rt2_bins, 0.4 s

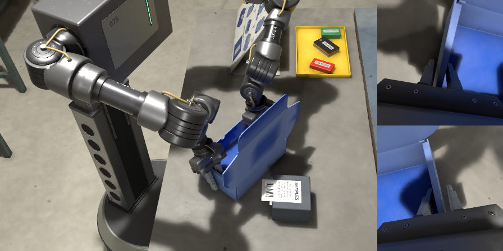R 439 -88 27, 42 -15 -90, -21 -98 7, 29. L 471 156 27, 20 -5 -98, -21 -98 0, 26. Base. Camera 933 -772 1259, -43 51 -75, 83 55 -11

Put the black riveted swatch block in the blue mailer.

0 118 131 167 145 160 128 189 128 128 166 128 128 128 195 128 128 128
